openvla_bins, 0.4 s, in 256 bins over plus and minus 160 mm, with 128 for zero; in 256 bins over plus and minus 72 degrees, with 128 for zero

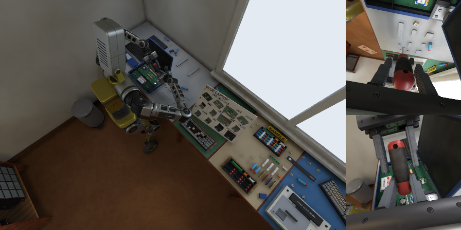R -117 -352 1351, -56 -51 66, 79 -57 23, 27. L -137 -382 1341, 45 80 40, 79 -57 23, 48. Base. Camera 1268, -2 -41 -91

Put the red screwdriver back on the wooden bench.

188 148 129 117 139 140 0 106 91 111 128 128 128 112 128 128 128
